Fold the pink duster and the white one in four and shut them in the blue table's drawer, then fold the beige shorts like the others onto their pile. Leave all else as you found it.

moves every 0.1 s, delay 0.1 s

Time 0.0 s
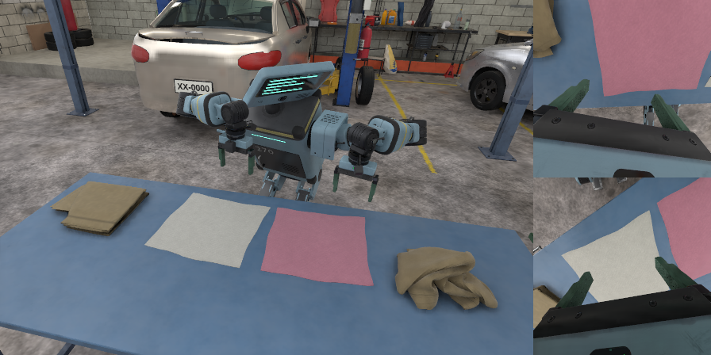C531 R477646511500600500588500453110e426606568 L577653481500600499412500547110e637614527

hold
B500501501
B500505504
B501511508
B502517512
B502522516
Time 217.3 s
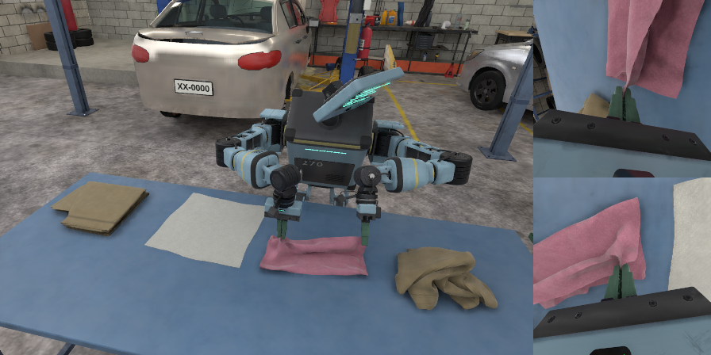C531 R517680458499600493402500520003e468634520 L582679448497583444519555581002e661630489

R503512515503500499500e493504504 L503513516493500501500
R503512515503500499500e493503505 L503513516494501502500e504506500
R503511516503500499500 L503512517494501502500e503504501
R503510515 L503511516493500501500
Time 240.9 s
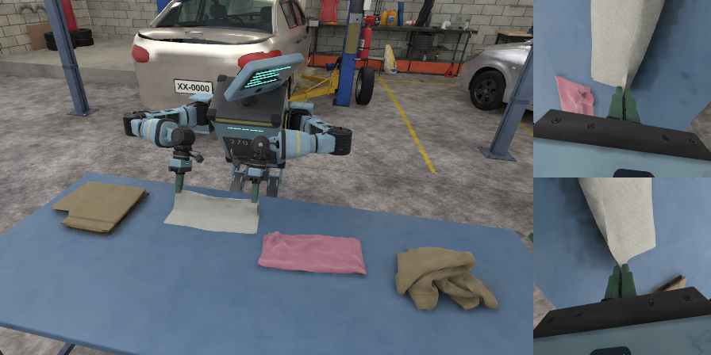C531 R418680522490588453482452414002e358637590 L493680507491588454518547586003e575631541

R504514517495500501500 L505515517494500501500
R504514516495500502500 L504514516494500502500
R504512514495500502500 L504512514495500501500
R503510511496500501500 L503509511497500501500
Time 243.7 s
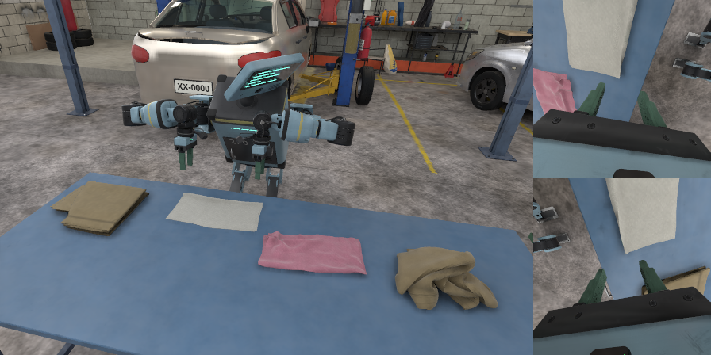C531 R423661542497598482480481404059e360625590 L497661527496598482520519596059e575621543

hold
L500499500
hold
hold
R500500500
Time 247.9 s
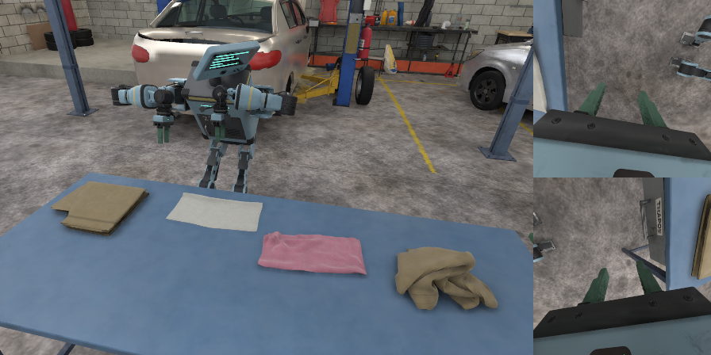C531 R380670611492593465481464408045e317630666 L449660607496598483521517596059e527621622

R506522477489500503497
R505522478489500503500
R504522478489500503497
R503522479489499503500
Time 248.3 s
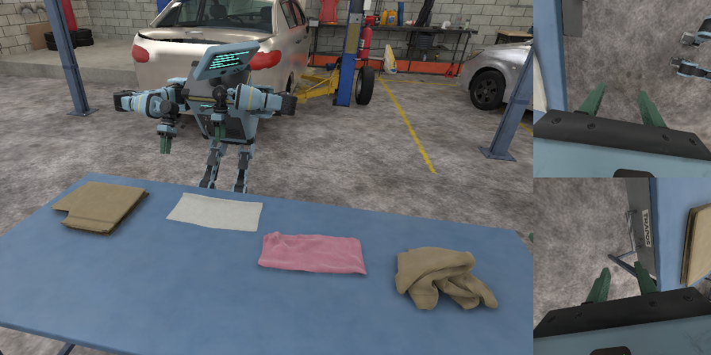C531 R383680601489586450482449416039e320636662 L449660607496598483521517596059e527621622

R502523480490499502500e506512494
R501525481491500502500
R501525481492500502500
R501525481492500502500
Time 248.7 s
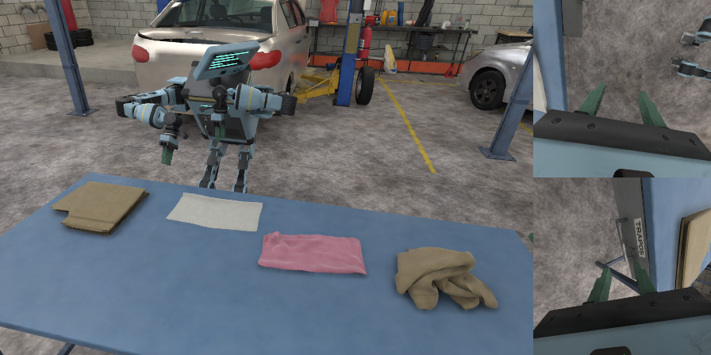C531 R385690592487578439484437424039e323643660 L449660607496598483521517596059e527621622

R500525482492500502497
R499526483492500502500
R499525484492500502500
R499522487493500502500
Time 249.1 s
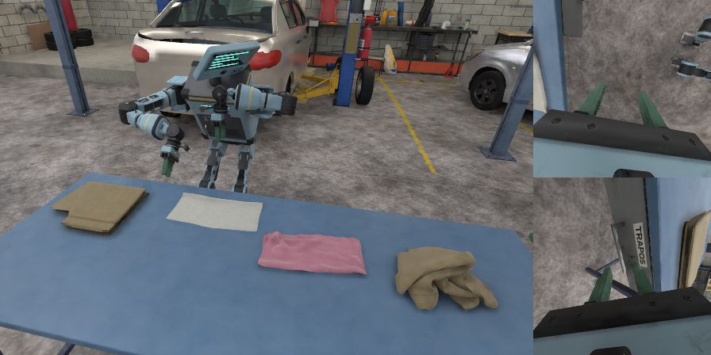C531 R385701584486570430486428432036e326651658 L449660607496598483521517596059e527621622

R499518490495500502500
R499512493497500501500
R500507496498499500500
R499503498
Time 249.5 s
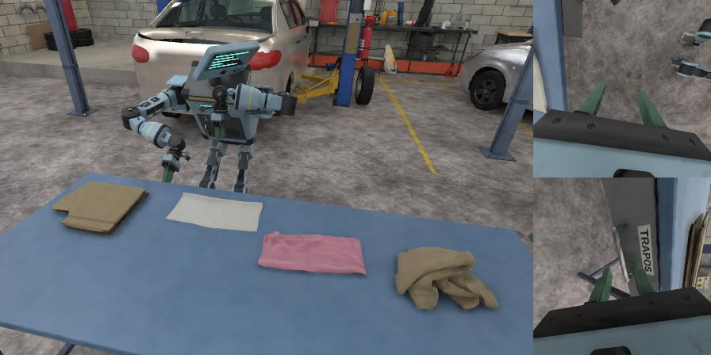C531 R385708580484565425487424437036e327655657 L449660607496598483521517596059e527621622

hold
hold
hold
R500501499
R499503497
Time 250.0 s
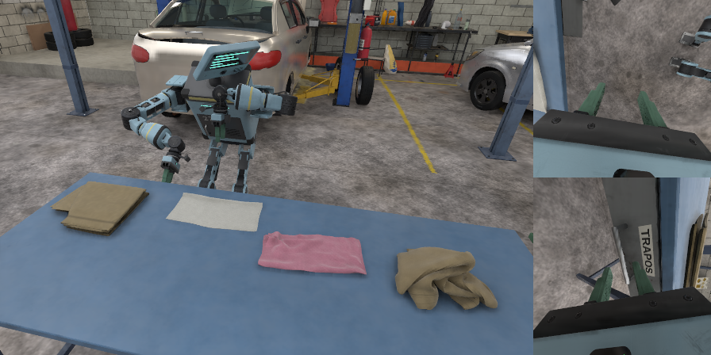C531 R385708580485564425487423437036e327655658 L449660607496598483521517596059e527621622

R499506494
R498508491
R497509489e505501496
R496510488
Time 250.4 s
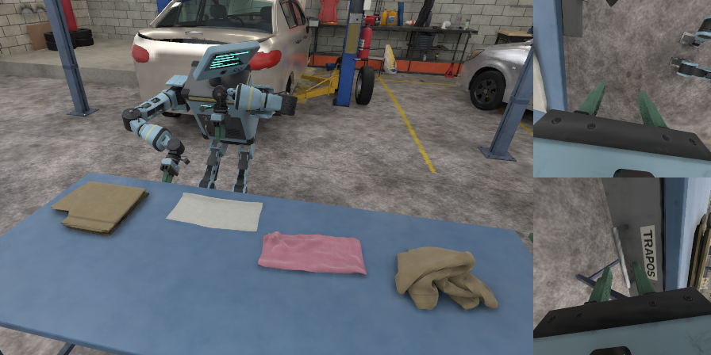C531 R384712576485565425487424437036e329656657 L449661607496598483521517596059e527621622

R497510488
R497510489
R497509489
R497509491
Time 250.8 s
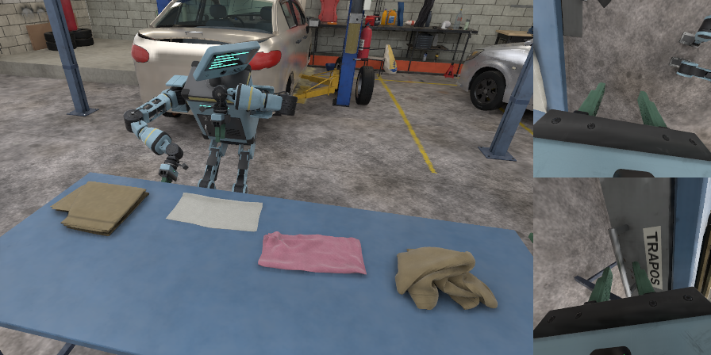C531 R383716571485564425487424437036e331658655 L449660607496598483521517596059e527621622

R499507493
R499504496
R500501498
hold
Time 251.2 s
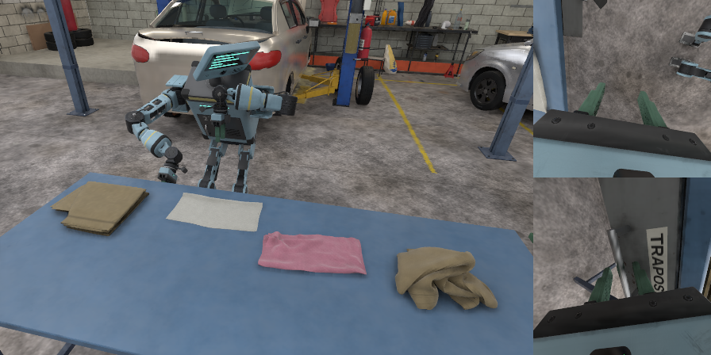C531 R383718569485564425487424437036e332660655 L449660607496598483521517596059e527621622

hold
R499500500500501500488
hold
R500500500
hold
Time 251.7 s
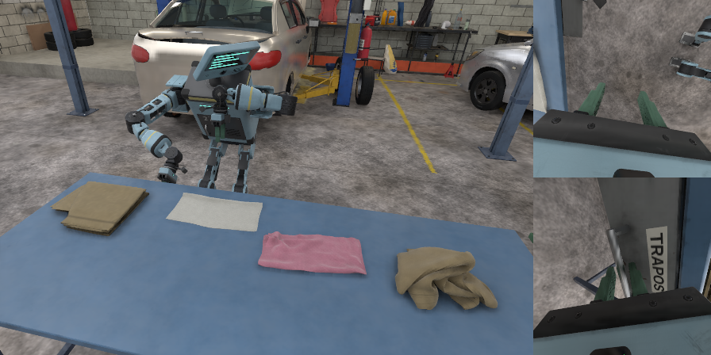C531 R383718569484564425487424437024e333660655 L449660607496598483521517596059e527621622

R500500500500500500488
hold
R500500500500499500488
hold
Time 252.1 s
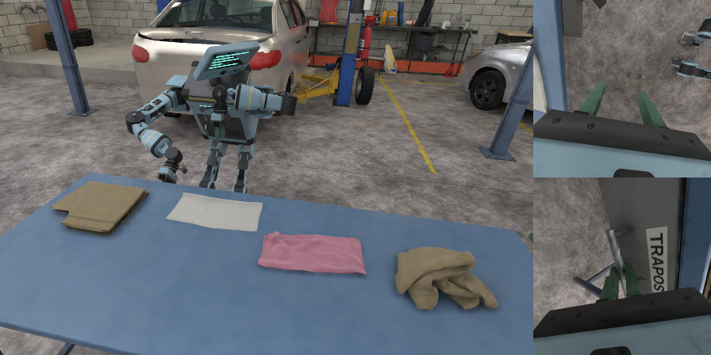C531 R383718569484564425487424437012e333660655 L449660607496598483521517596059e527621622

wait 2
R501500502
R501500504
R502500505
R502500506
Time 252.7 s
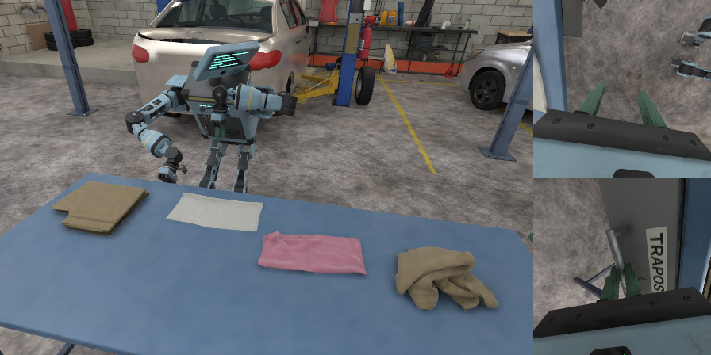C531 R383718569485564425487423437012e332660655 L449661607496598483521517596059e527621622

R502500507
R502500506
R501500504
hold
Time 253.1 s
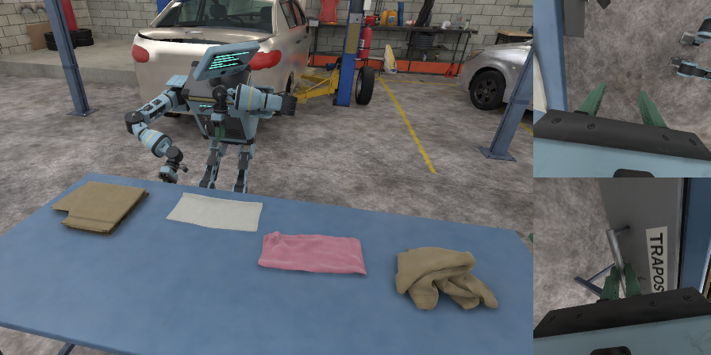C531 R383718571485564425487423437012e332660656 L449661607496598483521517596059e527621622

hold
R501500504
R502500506
R503500509
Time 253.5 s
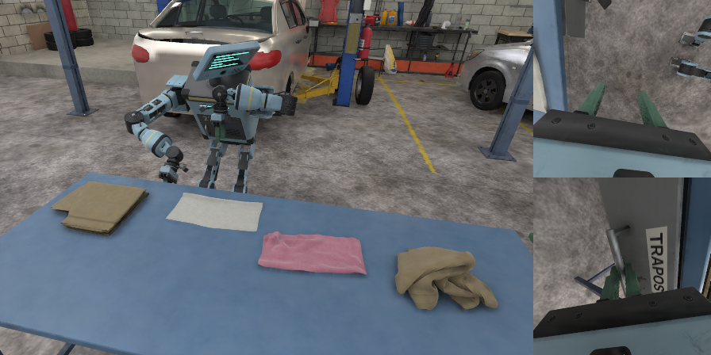C531 R383718571485564425487423437012e332660656 L449661607496598483521517596059e527621622

R503500513
R505500517
R505500519
R506500521e496498503
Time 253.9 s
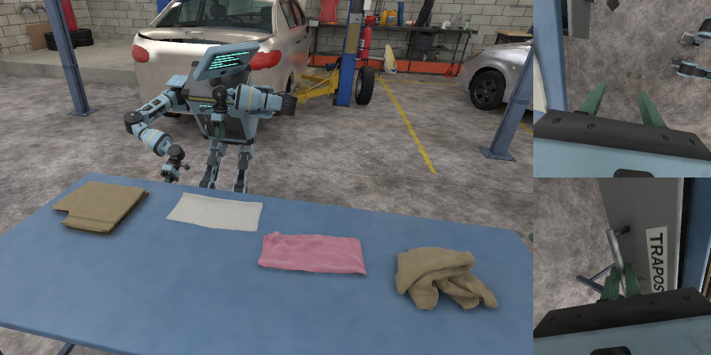C531 R384718577485564425487423437012e330661657 L449661607496598483521517596059e527621622

R506500521
R506500521
R505500521
R505500521
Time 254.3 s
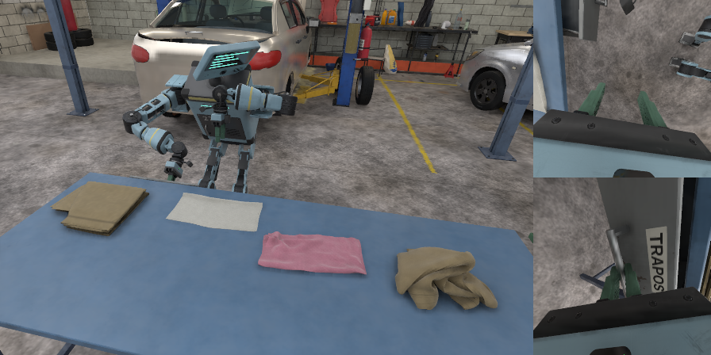C531 R386718585485564425487423438011e328661658 L449661607496598483521517596059e527621622

R505500521
R505500521
R505500521
R505500521
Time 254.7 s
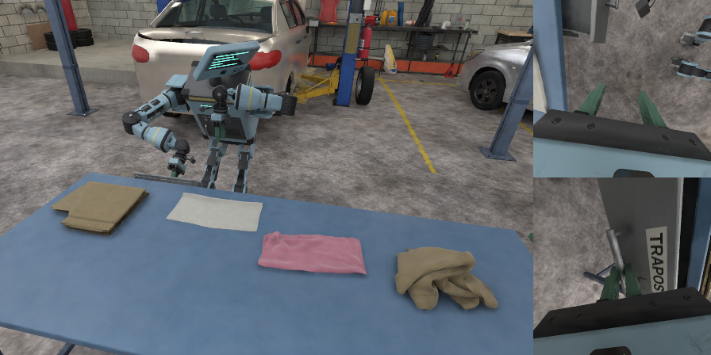C531 R388718595485564425486423438011e326662661 L449661607496598483521517596059e527621622

R505500521
R505500521e499500501
R505500521e500499500
R505500520e500497499
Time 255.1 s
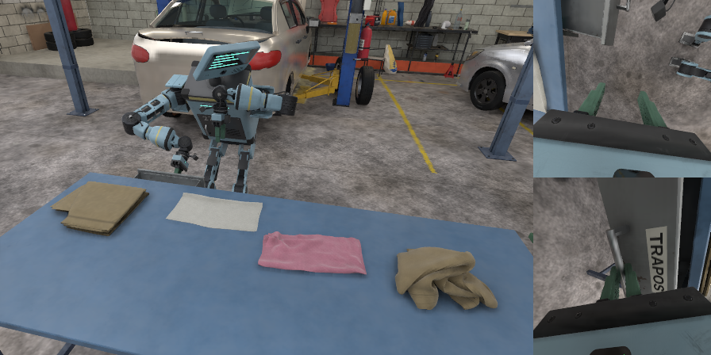C531 R390718603485564424486423438011e325663661 L449661607496598483521517596059e527621622

R504500519501500501500e502493496
R503500517e501492496
R503500514e502493496
R502500510e503495496
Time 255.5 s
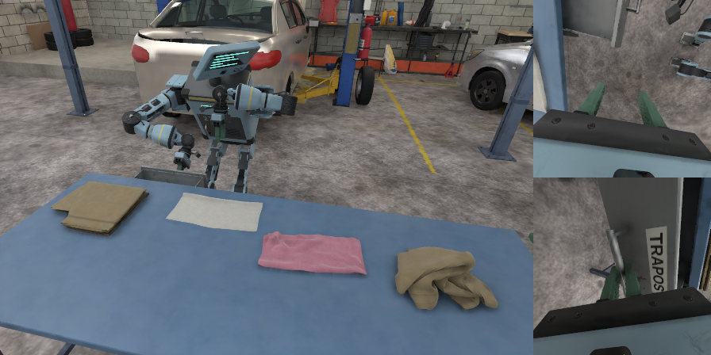C531 R392718611485564424486423438011e326661660 L449660607496598483521517596059e527621622

R501500507e500497498
Re500498499
hold
hold
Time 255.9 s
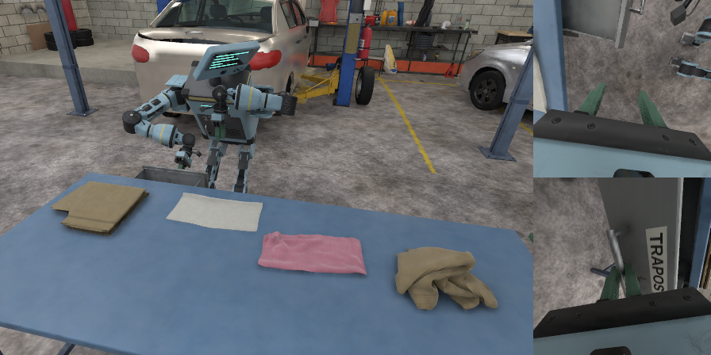C531 R392718612485564424486423438011e327660660 L449660607496598483521517596059e527621622

hold
R500500505502500500500
R501500508503500500500
R502500510503500500500
R502500510503500500500
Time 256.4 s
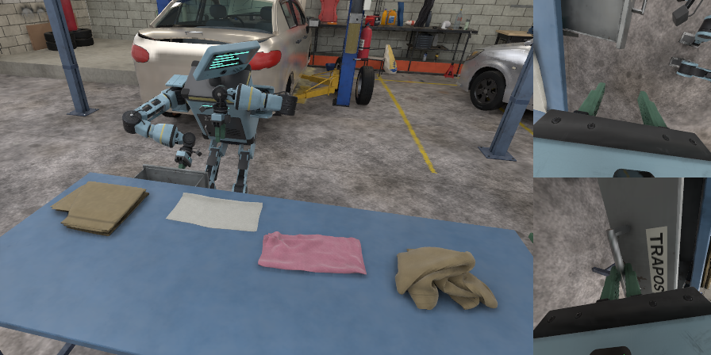C531 R392718615485565426486424436012e326661660 L449661607496598483521517596059e527621622

R502500510503500500500
R502500510504500500500
R502500510504500500500
R501500510503500500500
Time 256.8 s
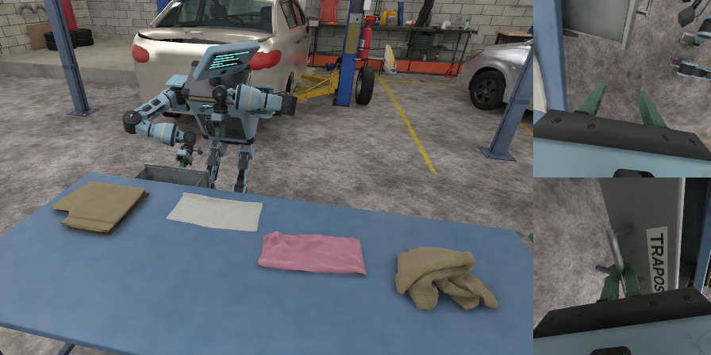C531 R393718618486568428486426434012e326661660 L449661607496598483521517596059e527621622

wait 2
R499500501
hold
R499500502
R500500505502500500500
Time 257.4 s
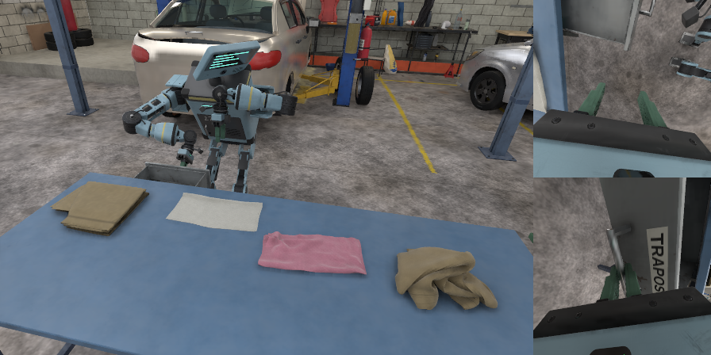C531 R394718620486569429485427433012e326661660 L449661607496598483521517596059e527621622

R501500509503500500500
R502500512503500500500
R502500512503500500500
hold
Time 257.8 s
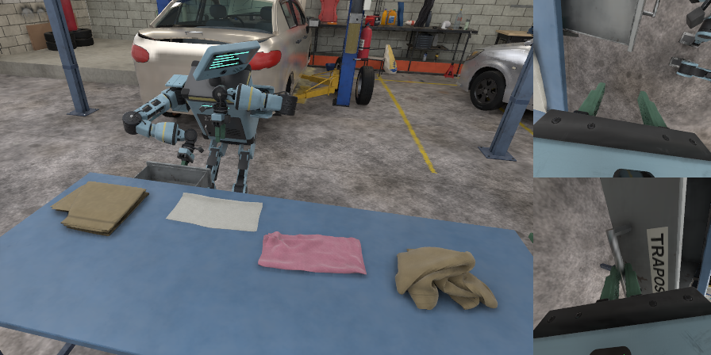C531 R394718623486570430485429431012e326662660 L449661607496598483521517596059e527621622

hold
R499500502
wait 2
R500500505502500500500
R501500510503500500500
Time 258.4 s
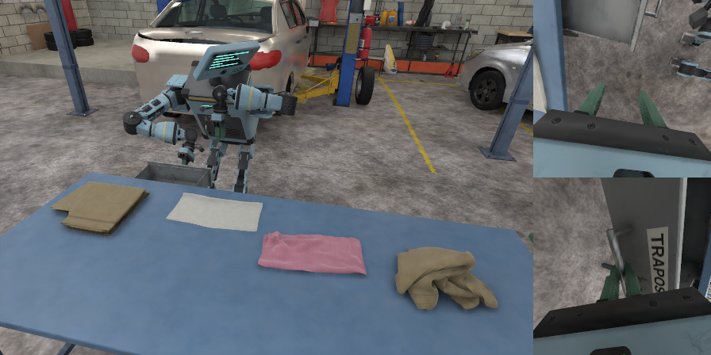C531 R395718625486571431485430430012e327662660 L449661607496598483521517596059e527621622

R502500512504500500500
R502500511
R501500508e501497497
hold
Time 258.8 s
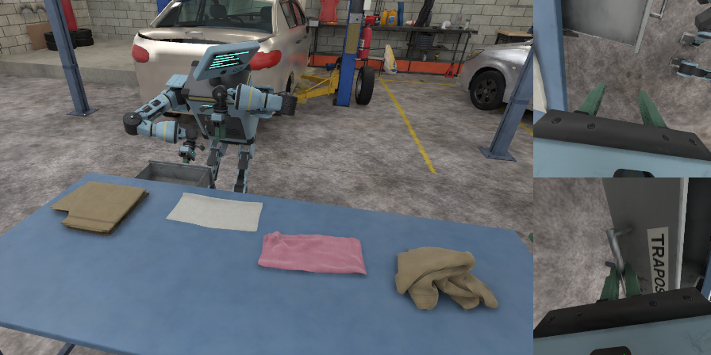C531 R395719629487573433484432428012e327663660 L449661607496598483521517596059e527621622

hold
hold
R500500505502500500500
R501500509503500500500
R502500512504500500500
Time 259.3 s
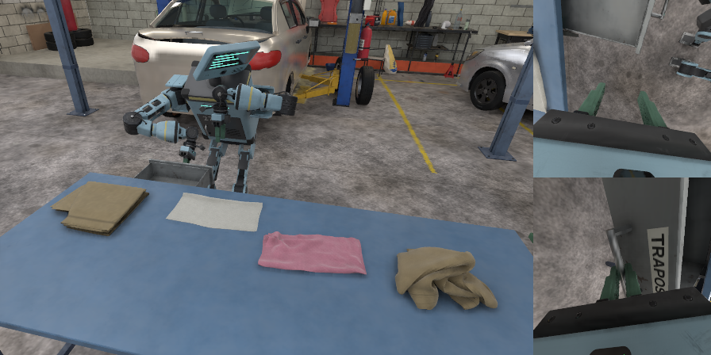C531 R396719629487574434484433428012e327662660 L449661607496598483521517596059e527621622

R502500511
R501500508
R500500504502500501500
hold
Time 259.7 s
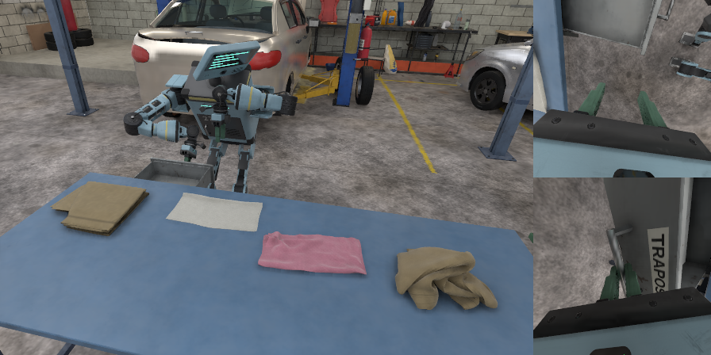C531 R396719633487576436484435426012e328663659 L449661607496598483521517596059e527621622

hold
R500500505
R501500509503500500500
R502500511e501497497
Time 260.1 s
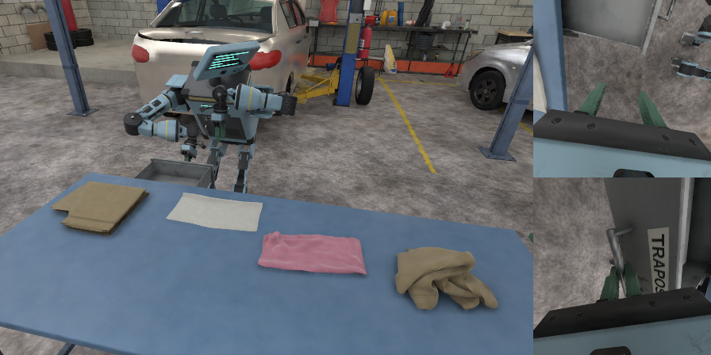C531 R396719634487576437484435425012e328663659 L449661607496598483521517596059e527621622

R501500510503500500500e502494496
R500500507e502495497
hold
hold
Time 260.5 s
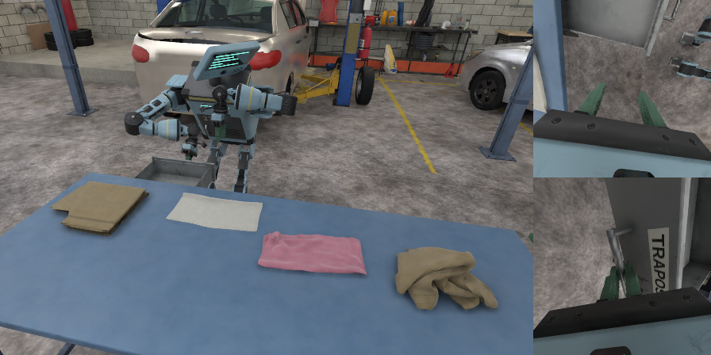C531 R397719637488578439483438424012e329662658 L449661607496598483521517596059e527621622

R499500501
R499500501501500501510
R499500501501500501506
hold
hold
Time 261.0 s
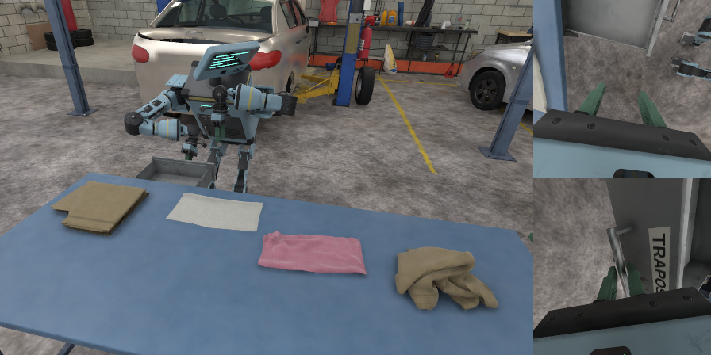C531 R397719638487578439484438423018e329662658 L449660607496598483521517596059e527621622

R500500499500500500518
hold
hold
hold
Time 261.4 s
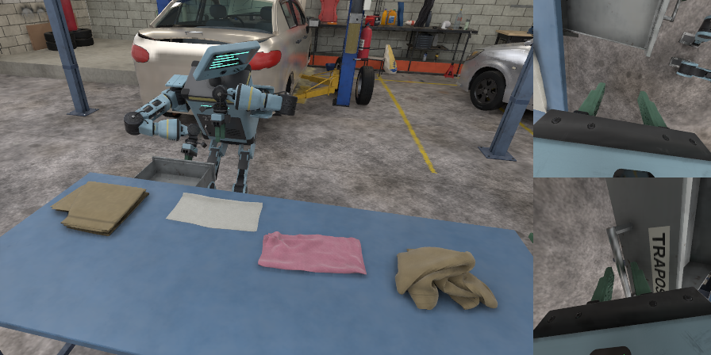C531 R397719638487579439484438423036e329662658 L449660607496598483521517596059e527621622

R501499500
R501496503
R502492507e503490494
R502485507503500499500e502478492
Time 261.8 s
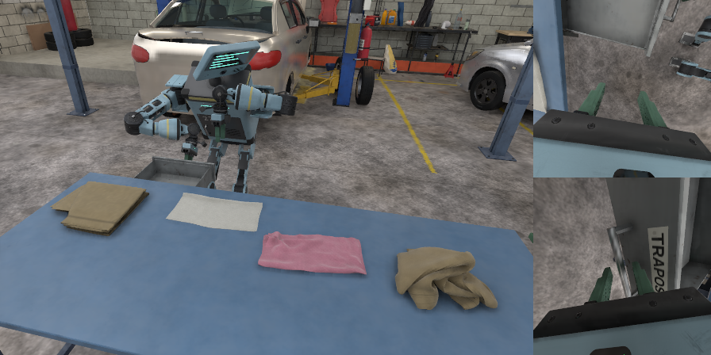C531 R397718639487579439484438423036e329662658 L449661607496598483521517596059e527621622

R501477506506500498506e499468494
R496468502509502496500e490465503
R493461498513504495507
R491458495514507493500
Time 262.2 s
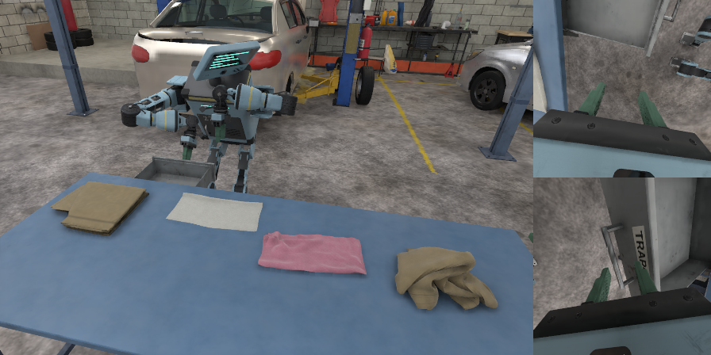C531 R396706640489585448481447417048e328650656 L449660607496598483521517596059e527621622

R490458493513509492507
R489461491512510492500
R488463488511511492505
R487466485509513493500e491482511
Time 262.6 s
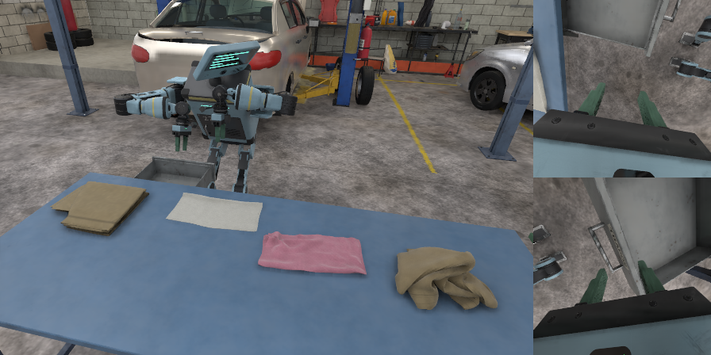C531 R391687636494595469462469413060e318637664 L449660607496598483521517596059e527621622

R486469482507515494505e496484507
R486472479506515495500e498488504
R485474476506515495505e500488502
R485477475506516495500e502491499
